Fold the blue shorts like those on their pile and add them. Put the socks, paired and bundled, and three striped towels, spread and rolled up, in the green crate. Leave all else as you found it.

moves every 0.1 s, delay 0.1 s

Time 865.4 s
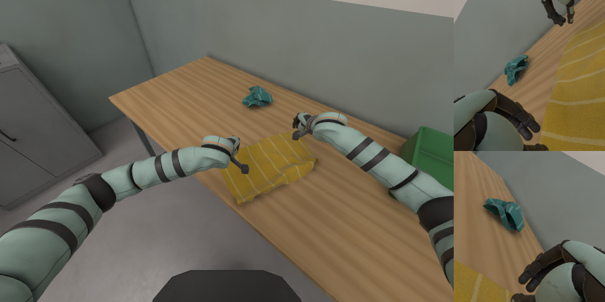C551 R566619376500596529500471596014t513526604i518553605m503553605e606585278 L504621347505598517468518407016t513474604i518446606m503446605e423590294 E500542

R499501496
L499498497
hold
L499499499
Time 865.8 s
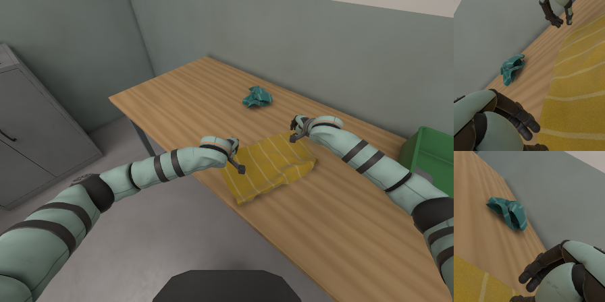C551 R566621376500596529500471596016t513525604i518554605m503553605e605586278 L503623347506598517466517408016t513475604i518446606m503446605e422590293 E500542

R499499499
L500499499
L500499499
L500500499
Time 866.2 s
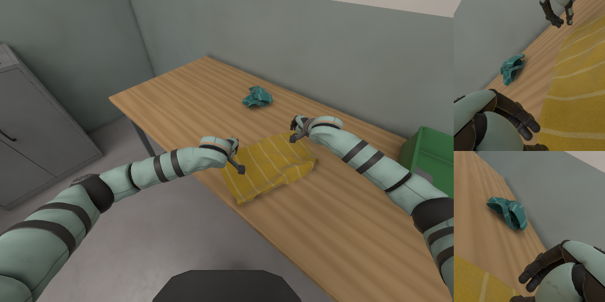C551 R566621376500596529500471596016t513525604i518554605m503553605e606586277 L504623347506598516466517408016t513475604i518446606m503446605e423590293 E500542

R499499499
hold
hold
hold
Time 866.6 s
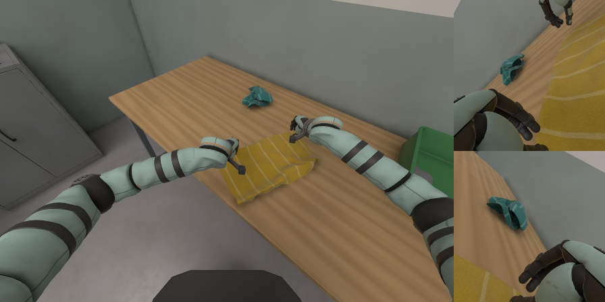C551 R566622376500596529500471596016t513525604i518554605m503553605e605586277 L504624347506598516466517408016t513475604i518446606m503446605e423591293 E500542

R500500500 L499501500
R500503501 L499503500
R499507502 L499505500
R499509502 L499507501
R499509502 L499508501
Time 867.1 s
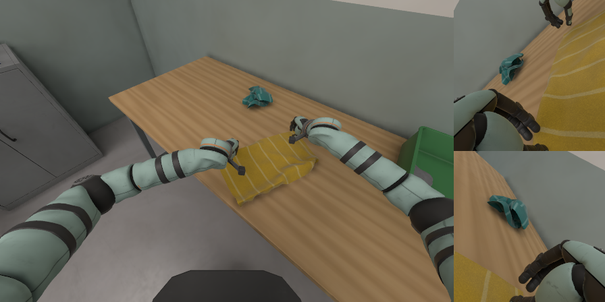C551 R566624377500596529500471596016t513525604i518554605m503553605e604587278 L504625348506598516466517408016t513475604i518446606m503446605e423591293 E500542

R499509502 L500508501
R499509502 L500508501
R499509502 L500507501
R499507502 L499505500
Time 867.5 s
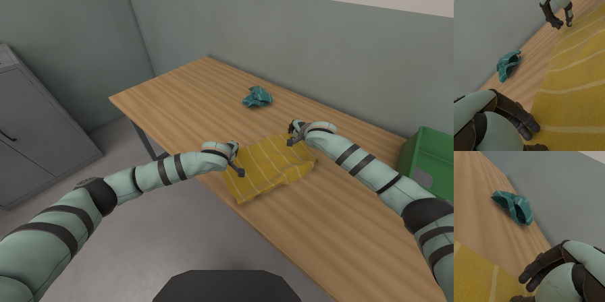C551 R566628378500596529500471596016t513525604i518554605m503553605e602589278 L504629349506598516466517408016t513475604i518446606m503446605e424593292 E500542

R499503501 L499503500
R500500500
L500499499
hold
